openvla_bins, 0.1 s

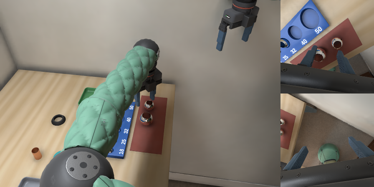R 320 -178 871, 0 73 68, 87 -34 36, 110. L 18 23 945, 0 74 68, 85 -35 38, 54. Camera 734, 0 -73 -68

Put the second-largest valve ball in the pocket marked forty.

128 128 128 128 128 128 255 133 127 135 128 129 129 125
